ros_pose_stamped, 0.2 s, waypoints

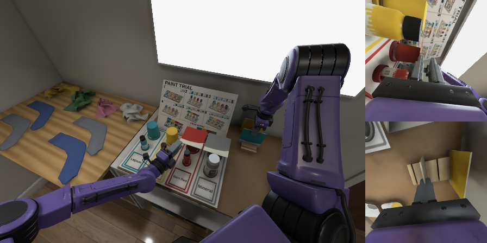R 376 -602 113, 0 1 -100, 64 -77 -1, 2. L 482 -210 135, 42 -91 0, 0 0 100, 18. Base. Camera 122 -38 684, 63 -34 -70, -47 -88 0
right_pose: {position: {x: 0.3761, y: -0.6016, z: 0.1132}, orientation: {x: -0.941, y: -0.340, z: 0.000, w: 0.003}}
right_gripper: {position: 0.0020}
left_pose: {position: {x: 0.4822, y: -0.2098, z: 0.1349}, orientation: {x: 0.691, y: 0.153, z: 0.152, w: 0.690}}
left_gripper: {position: 0.0179}
base: {forward: 0.0000, left: 0.0000, turn_left: 0.000}

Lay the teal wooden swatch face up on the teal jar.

right_pose: {position: {x: 0.3761, y: -0.6019, z: 0.1130}, orientation: {x: -0.941, y: -0.339, z: 0.000, w: 0.004}}
right_gripper: {position: 0.0000}
left_pose: {position: {x: 0.4795, y: -0.2046, z: 0.1606}, orientation: {x: 0.691, y: 0.152, z: 0.152, w: 0.690}}
